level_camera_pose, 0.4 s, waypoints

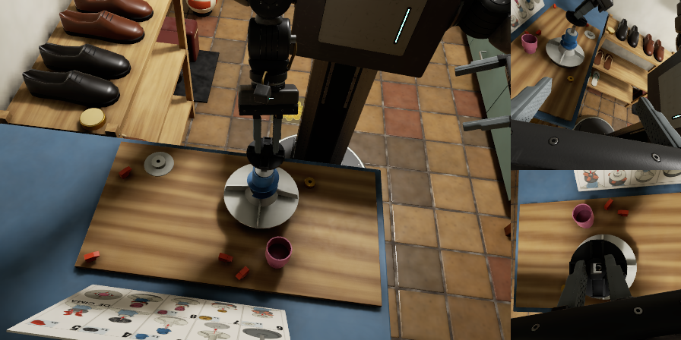R 53 662 492, 3 87 -50, -100 0 -7, 24. L 428 561 545, -86 49 14, 4 -22 97, 110. Base. Camera 1743, 4 84 55, 100 -5 0
R513666373503587450400500493024 L607640386414549514504478597110 B500500500

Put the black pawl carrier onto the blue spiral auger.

R513667373503587450400500493000
